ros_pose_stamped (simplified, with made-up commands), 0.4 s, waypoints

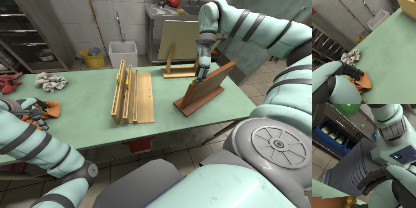R 359 -376 255, 0 0 -100, -80 60 0, 26, tips 12 20 104, 20 59 105, 5 58 105. L 486 199 165, -1 0 -100, -100 0 1, 81, tips 13 10 103, 18 -89 104, 3 -90 105. Base. Head -29 46. Camera 146 -41 527, 49 -33 -81, -47 -88 8
right_pose: {position: {x: 0.3586, y: -0.3763, z: 0.2552}, orientation: {x: -0.450, y: 0.893, z: 0.001, w: 0.001}}
right_gripper: {position: 0.0263}
right_thumb: {thumb_x: 0.0123, thumb_y: 0.0196, thumb_z: 0.1042}
right_index: {index_x: 0.0203, index_y: 0.0586, index_z: 0.1054}
right_middle: {middle_x: 0.0049, middle_y: 0.0585, middle_z: 0.1047}
left_pose: {position: {x: 0.4858, y: 0.1994, z: 0.1653}, orientation: {x: 0.708, y: -0.707, z: -0.006, w: 0.004}}
left_gripper: {position: 0.0806}
left_thumb: {thumb_x: 0.0127, thumb_y: 0.0103, thumb_z: 0.1033}
left_index: {index_x: 0.0178, index_y: -0.0890, index_z: 0.1043}
left_middle: {middle_x: 0.0034, middle_y: -0.0895, middle_z: 0.1052}
base: {forward: 0.0000, left: 0.0000, turn_left: 0.000}
head: {pan: -0.499, tilt: 0.800}

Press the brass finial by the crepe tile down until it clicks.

right_pose: {position: {x: 0.3574, y: -0.3760, z: 0.2534}, orientation: {x: -0.450, y: 0.893, z: 0.001, w: 0.001}}
right_gripper: {position: 0.0166}
right_thumb: {thumb_x: 0.0123, thumb_y: 0.0246, thumb_z: 0.1042}
right_index: {index_x: 0.0203, index_y: 0.0526, index_z: 0.1054}
right_middle: {middle_x: 0.0049, middle_y: 0.0545, middle_z: 0.1047}
left_pose: {position: {x: 0.4856, y: 0.1994, z: 0.1655}, orientation: {x: 0.708, y: -0.707, z: -0.006, w: 0.004}}
